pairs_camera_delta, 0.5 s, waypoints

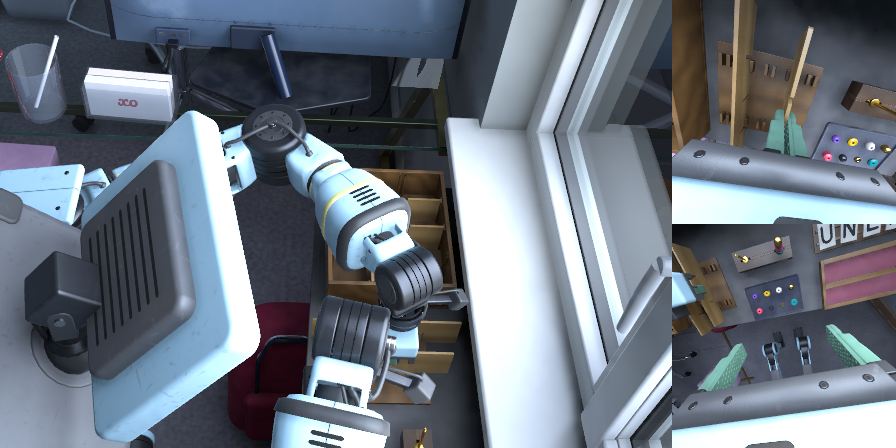R 1 241 1044, -7 61 79, 1 79 -61, 110. L 83 201 1321, -7 61 79, 1 79 -61, 3. Base. Camera 1228, 7 -61 -79

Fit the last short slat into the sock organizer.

R: position x=+0 y=+0 z=+0 | L: position x=+5 y=-50 z=-45 rotation rx=-0.1 ry=+0.0 rz=+0.0 grip=-3
